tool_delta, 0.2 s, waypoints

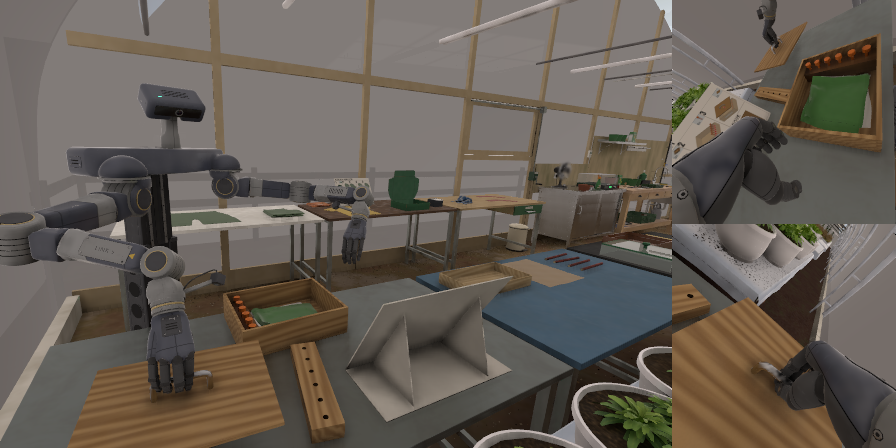R -279 457 558, 0 100 0, 49 0 -87, 0, tips 15 43 123, 20 51 125, 5 47 123, -12 47 121, -28 53 110. L 61 390 1151, -1 100 0, 30 0 95, 58, tips 15 -10 124, 21 -83 125, 4 -84 125, -13 -84 122, -28 -85 109. Base. Camera 589, 1 23 97, 100 -3 0

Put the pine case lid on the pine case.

R580418460500500499500t503526487i499481491m500496497r500500500l500498499 L500501500t500500500i500500500m500500500r500500501l500500500 B500500500
